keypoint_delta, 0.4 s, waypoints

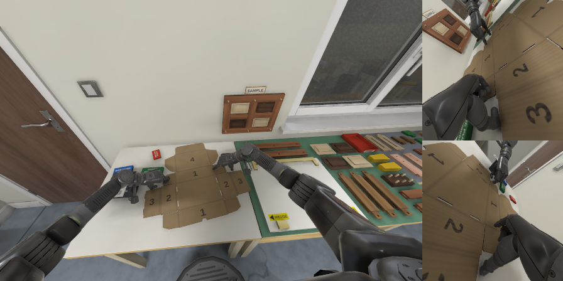R 68 690 501, -11 98 18, -99 -12 2, 68, tips 10 -9 123, 15 103 124, 6 43 74, -10 40 66, -21 39 60. L -280 709 411, 2 98 21, -87 12 -47, 21, tips 16 -22 106, 17 -72 107, 6 -43 75, -10 -40 66, -21 -39 60. Base. Camera 707, 0 67 74, 100 0 0

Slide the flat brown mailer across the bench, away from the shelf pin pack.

R500502492503501498494500499t515500501i500500500m500500500r500500501l500500500 L497502493499501497507499501t503501502i500500500m500500500r501500500l500500499 B454567429
